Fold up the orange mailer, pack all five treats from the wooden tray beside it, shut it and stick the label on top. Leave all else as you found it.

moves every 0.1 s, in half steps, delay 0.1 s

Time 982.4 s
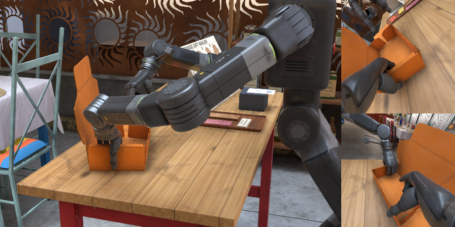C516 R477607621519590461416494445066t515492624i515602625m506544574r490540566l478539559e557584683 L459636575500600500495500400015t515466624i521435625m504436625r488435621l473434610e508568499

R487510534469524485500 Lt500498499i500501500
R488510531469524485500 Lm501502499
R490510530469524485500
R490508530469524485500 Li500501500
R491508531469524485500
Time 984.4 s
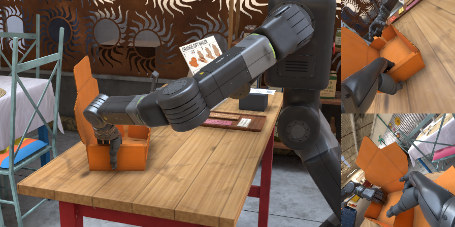C516 R464617639497511401400500503066t515492624i515602625m506544574r490540566l478539559e563596670 L459636575500600500495500400014t515465623i521435625m504437624r488435621l473434610e508568499

R500498500 Lt500499500
R492504496500498500500
R487512492
R490514493 Lm501501499
R496514495
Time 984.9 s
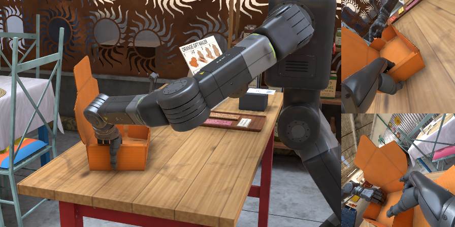C516 R461619638498511401400500502066t515492624i515602625m506544574r490540566l478539559e559594669 L459636575500600500495500400015t515466624i521435625m504437624r488435621l473434610e508568499

R502512499
R503512500
hold
Lm499501500
Rt496501500
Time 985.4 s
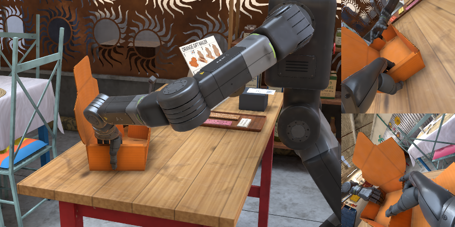C516 R461621638498511401400500502066t518492624i516602625m506544574r490540566l478539559e557593668 L459636575500600500495500400015t515465624i521435625m504436624r488435621l473434610e508568499

Ri499499500
Rt495501500
R503506500t497505500i499495500
Rt497511500i499494500
R503508500 Lt499499500
R504510502t497504500i499494500
R506510501t496504500i498494500
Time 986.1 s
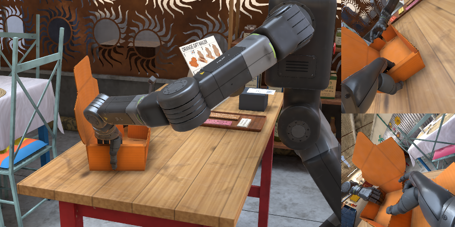C516 R461621638498511401400499502055t519500625i517596625m506544574r490540566l478539559e557593668 L459636575500600500495500400015t514466624i521435625m504436624r488435621l473434610e508568499

R506510501t496505500m500500499r500500499
Rt496508500i498494501m500500497r500500497l501501498 Lt500499500
Rt496507500i499494501
Rt495506500i498494500m500500497r500500497l501500497 Lm501501500
Rt496505500m500500497r500500497l500500498
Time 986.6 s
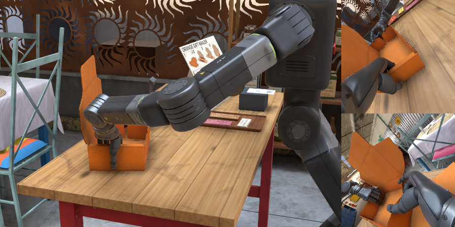C516 R461622638498511401400499502047t520505625i517589626m506544572r490540563l479540557e556593668 L459636575500600500495500400015t514466624i521435625m504436624r488435621l473434610e508568499

hold
R504506499t496502500m500500497r500501498l500501498 Lt501501501m500499501r500498501l499501500
Rt496500500i499500500 L501496502500498500500i500504500r500503501l499506500
Rt496499500i499501500m500499500r500501500l500501500 L502494503500496500500
Rm500500502r500500502l500500501 L502492503500496500500t500497499i499501500m500501500r500506500l500503500
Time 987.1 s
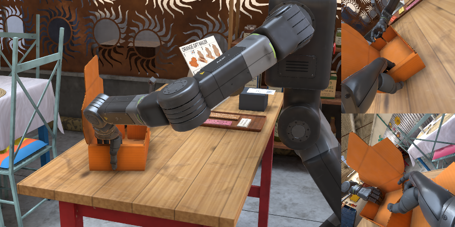C516 R461622638498511401400499502045t520506625i517588626m506544568r490541560l479540555e556593668 L459635575500600500496500400016t515467625i522437626m504435625r488437622l472439610e508568499

Ri498501500m500500503l500499502 L504490502500496500500t501492497i499502499m500502499e498490494
Rt495499500i498501500r500499502 L504490502500496500500t501487496i499504498m500503499r500502499
Rm500500502r500500502l500499502 Lt501487496i500505498r500502499
Rr500500502 Lt501488496m500502499
Rt496500500m500500501
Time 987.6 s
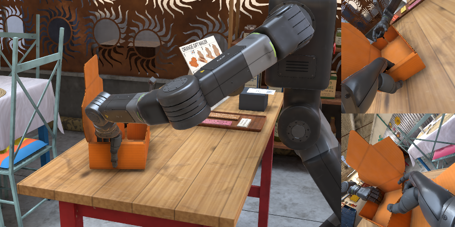C516 R461622638498511401400499502046t519505625i517589626m506544571r490541563l478539557e556593668 L459634575500600499498499400008t515462623i521440624m505438624r487440621l472439610e507566498

Rt496502500i499498500r499500500
Rm500500499r500500499l501501499 Lt501491497
Rm500500498r500500498
L502498506t501489496i500504499m500501500
Rt496500500i499500500 L502500506t502488496r500502500
Rm500500501 L502502506t502487496
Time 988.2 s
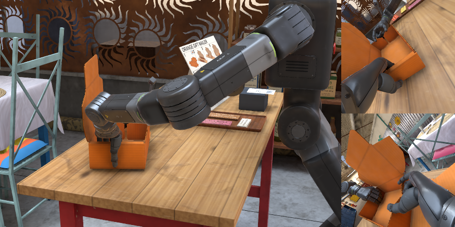C516 R461622638498511401400499502045t519506625i517588626m506544570r490541562l479540557e556593668 L459634575500600499498499400006t515461623i521441624m505439624r487440621l472439610e507566498

Ri498501500r500500501 L502504506i500504499m500502500l500501500
Ri498500500 L502504506i500505499r501503499
Rt496502500i499498500 Lt501487495
Rt496504500i499496500m500500499r500500499l500500499 Lt501486495i499506498m500502499l500501500
Ri499496500m500500497r500501498l500500498 Lr500502499
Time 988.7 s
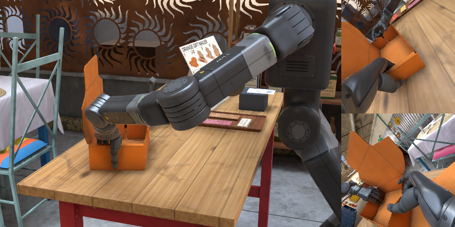C516 R461622638498511401400499502045t520506625i517588626m506544571r490541563l479540557e556593668 L459636575500600499498499400005t515461624i521441624m505440624r488441621l472440610e507567498

Rr500500497 Lm500502499
Rt496501500i499499500r500501498
Ri498500500 L504498505i500505499
Rt495499500m500500501r500500501l500500501 L504500505t502487496i500504499
Ri498500500m500500502 L504502505
Rt496502500i499498500 L502504506
Rt496504500i499496500m500500499 L504506505
Rr499500499l500500499 Lt501488496r500501500
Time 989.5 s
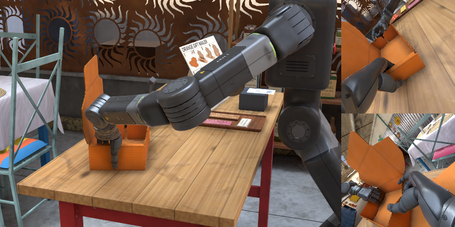C516 R461622638498511401400499502044t519507625i517588626m506544569r490541561l478540556e556592668 L459636575500600500498500400005t515461624i521441624m505441624r488441621l472440610e507567498

Rm500500498r499501498l500500498
hold
Rt496501500i499499500 Lm500501500r500502499
Rt496500500i499500500r500500501l501500501 Lt501489496i500503499
Rt496499500m500500501r500499502 Lt501490496i500502499
Rm500500502l501500502 Lt501491497r500501500
Rt496501500i499498500 Lt501492497
Rt496503500i499497500m500501500 Li500501500m499500500
Rm500500499r500500499l500500499 Lt501493498
Rm500500498
Rt496501500m500500499
Ri499499500 Lm501500500
Rt495499499i498500499m500500501l500500501
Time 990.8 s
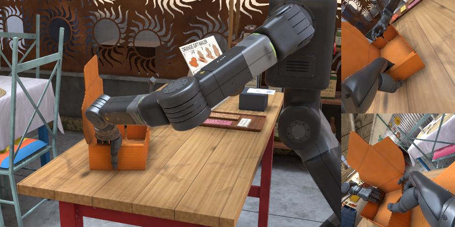C516 R461622638498511401400499502045t519507625i517588626m506544568r490541561l478540555e556592668 L459636575500600500498500400006t515462624i521441625m504440624r487441621l472440610e508567498

Ri498501499m500500502r500500501 Lt501490496i500503499m501501499
Rm500500503r500500502l501500502 L502502503t501489496
Rt496499500
Ri499501500m500500502r500500502
Rt496498500l500499501
Rm500500501
Rm500500501r500500501l500500501
R504502502 Lt501490497
R504484502m500500501
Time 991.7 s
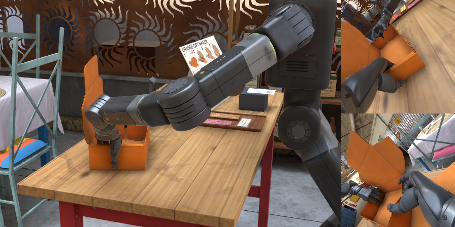C516 R461622638498511401400499502046t519506625i517589626m506544572r490541564l479539558e556593668 L459636575500600500498500400006t515461623i521441624m505440624r487441621l472440610e508567498

R506466501504498499500
R508458497510496500500i499501500r500499501e525508524
R512462493518492501500t499499500m500500502r500500502l500500501e522504531 Li500504499m500502500
R519472489525488504500r500500502 Lr500502499
R522476486530486503500r500500501
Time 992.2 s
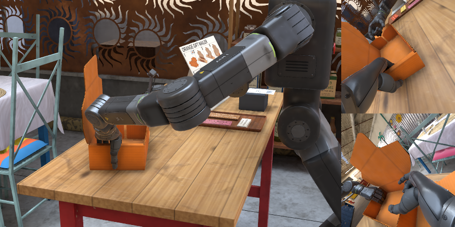C516 R463615637502521402400499498048t515504625i515590625m506544574r490541566l478540559e562594673 L459636575500600500498500400005t515461624i521440625m505440624r487441621l472440610e507567498

R522478486534486503500
R522480486534486503500
R524480485535486504500
R522482486531486502500
R514486492520492503500
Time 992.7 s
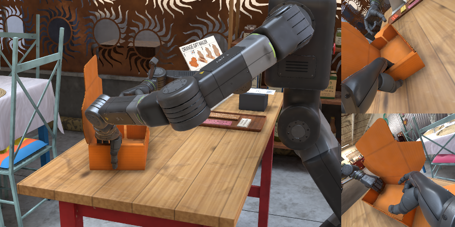C516 R468612634512548413401499486048t515504625i515590625m506544574r490540566l478539559e564592681 L459636575500600500498500400005t515461624i521441625m505440624r487441621l472440610e507567498

R506492498508496501500
hold
R501498502
Ri500500499
R505496494505494504500t500503496i500495492
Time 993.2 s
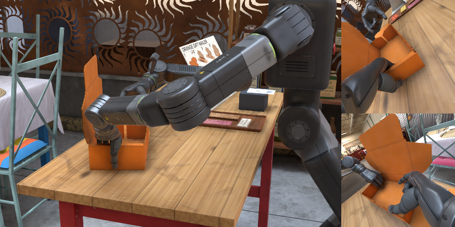C516 R469611633514553416401500483048t515504625i515590625m506544574r490540566l478539559e564591681 L459636575500600500498500400005t515461624i521441625m505440624r487441621l472440610e507567498

R511490485516486508500t500505492
R515486477525478511500i500496492
R518486474529476513500t500503493i500497492
R518488474531476515500t500505491i500496492
R520488473531476515500t501505492i501496493
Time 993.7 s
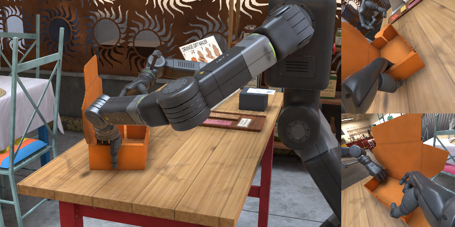C516 R473610629521570431406496467036t515511614i515581612m506544574r490540566l478539559e561588683 L459636575500600500498500400005t515461624i521441625m505440624r487441621l472440610e507567498

R519486471531474512500t501505493i501495496
R520486473529476513500t501504496i501495498
R517486473529476513500t500505498i500496500
R517490473528476514500t500505499i500495500
R515490469527476517500t501505500i501495500
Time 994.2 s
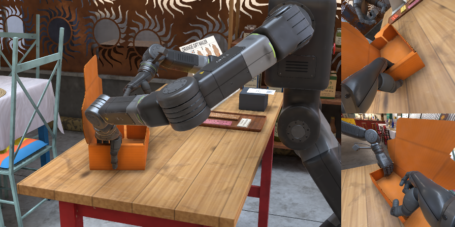C516 R477608622524587457415497447025t516519606i516574608m506544574r490540566l478539559e557583684 L459636575500600500498500400005t515461624i521441625m505440624r487441621l472440610e507567498

R515492469527478520500i501495500
R514494468525480521500i501495500
R510496466522480524500t500502500i500495500
R507498465520480527500t500502500i500495500
R506500464520480530500t500504500i500495500 Lm500503499r501501500
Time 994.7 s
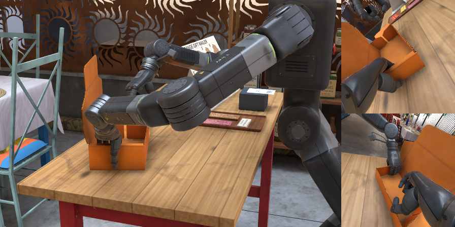C516 R479607615511597479427494432017t517524607i517566608m506544574r490540566l478539559e554582682 L459636575500600500498500400005t515461624i521441625m505440624r487441621l472440610e507567498

R505502462520480530500t501504500i501495500
R502502462518480531500t501504500i501495500
R503502463518482531500t500504500i500495500
R504504465517482530500t500504500i500495500
R505504462518480531500t500504500i501495500
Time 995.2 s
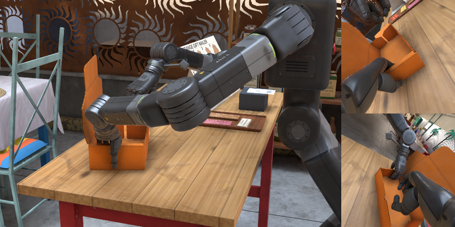C516 R478608606488599495441489420007t517530607i518558608m506544574r490540566l478539559e552583679 L459636575500600500498500400005t515461624i521440625m505440624r488440621l472440610e507567498

R503504463518480531500t500504500i501495500
R503504463518482531500t500504500i501495500e493498490
R504504465518482529500t500504500i500496500e493500490
R504504465518480531500t500504500
R504504465518480531500t500504499
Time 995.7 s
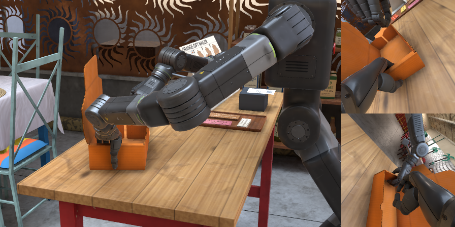C516 R477610597462592507458490410000t518536607i519552608m506544574r490540566l478539559e551583676 L459636575500600500498500400005t515461624i521441625m505440624r488440621l472440610e507567498

R504504465518482531500t500504499
R504506465517482530500t500504500
R504508465518482529500t500504500
R501508464518482529500t500502500i500499499
R497510462516484525500t500504497i501494496m500500499r500500499
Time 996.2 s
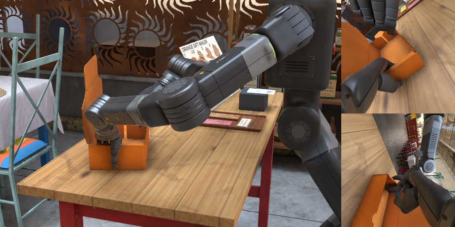C516 R476611589439578513475496403000t517540607i519552609m506544574r490540566l478539559e550585672 L459636575500600500498500400005t515461624i521440625m505440624r488440621l472440610e507567499

R495516459510486520500t502510493i503488492m500500497r500500497l501500498
R491524457507492512500t503516489i504484488
R489528454t503517488i504484488m500500497r500500497l501500497
R490522463m500500497r500500497
R496510481m500500497r500500497l500500498
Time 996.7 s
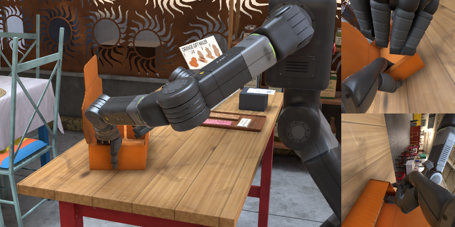C516 R473617578431571513482500402000t518541606i519550607m507544570r490540562l479540556e548587663 L459636575500600500498500400005t515461624i521440625m505440624r488440621l472440610e507567499

Rm500500497r500500497l500500498
Rm500500497r500500497l500501498
Rm500500497l500501498
Rm500500497r500501497l500501498 Lt501492497m500503498
Rm500500497l500501498
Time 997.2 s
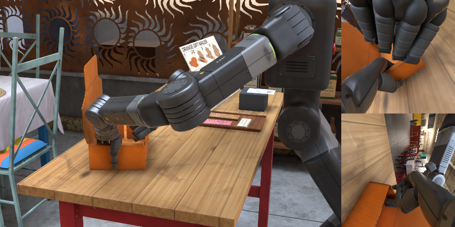C516 R473617577431571513482500402000t518541606i519550607m507544565r490540558l478541553e548588662 L459636575500600500498500400005t515461624i521440625m505440624r488440621l472440610e507567499

Rl500501498 Lt501493498i499503499
Rm500501498r500501499 L504500502t501494498m500502499
hold
Rr499502499
Li500502499
hold
R504504502 Lt501494498
R505514504
R505522504
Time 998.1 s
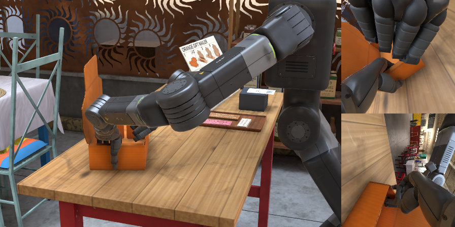C516 R473618577431571513482500402000t518541606i519550607m507545563r490543556l478542551e549588662 L459636575500600500498500400006t515461624i520440624m505440624r488441621l472440610e507567499

R504522505
R502520506
R501524509
R501526509502500499500
R501526509
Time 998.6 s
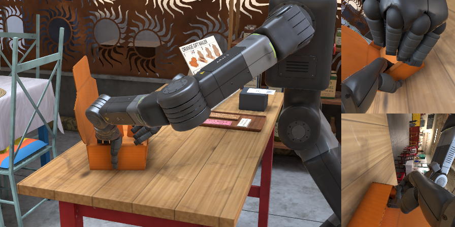C516 R473620577430570511482498402000t518541606i519550607m507545563r490543556l478542551e550589662 L459636575500600500498500400006t515461623i520440624m505440624r488440621l472440610e507568499

L501500502
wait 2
Lt502492498i500504499
Lt503482493i500509497m500505498r500503499
Lt505472487i500515495m500508497r500504499
Lm500508496
Li499514494r500505498
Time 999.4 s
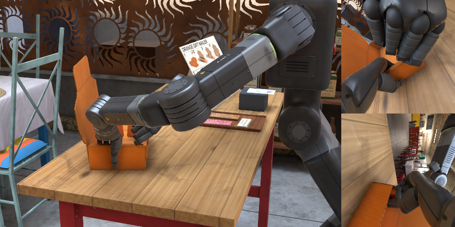C516 R473620577430570511482498402000t518540606i519550607m507545563r490543556l478542551e550589662 L459636575500600500498500400004t515460623i520441624m504441623r487441621l472441610e507568499

Lt504473487i499514494l500501500
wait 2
Lt502485494i500507497m500504498r500502499
Lt501500500i499500500m500501500r501500500l500499500
Lt500501500m500499500r500499500
hold
Li500501500
Lt500498500m500501500r500501500
Li501501500
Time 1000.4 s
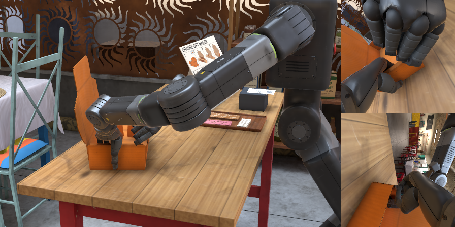C516 R473620577430570511482498402000t518540606i519550607m507545563r490543556l478542551e550589662 L459636575500600500498500400007t514462624i520440625m504440624r487440622l472440610e507568499

Lt501497499i501501499
hold
Lt501497499
Lt501497499m500501499
Lt501496499i500502500
L498500501
hold
Lt501496499
Li499503499
Lt501495499m500502500r500501499
Lt501497499i499501499m501500500r500499499l500498500
R502520506 Li500500499
R504516505 Lt501498498m500499499r500498500
R502510503
R502506503
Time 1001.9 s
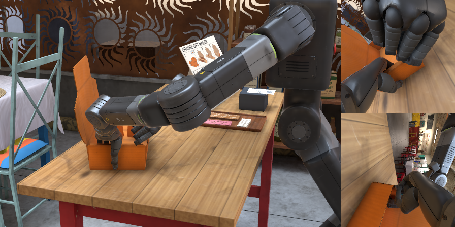C516 R473620577430570512482499402000t518540606i519550607m507545563r490543556l478542551e550589662 L459636575500600500498500400007t515461623i520439624m505439623r487439621l472438610e507568499

L500498503
R502506503 Lt500504501i501495501m500497502l500498499
Lt500500501i501498501r500501501l500500499
Lt500494499i501502500m500499501
R502506503 Lt501488496i500507499m500502500r500502500l500499500
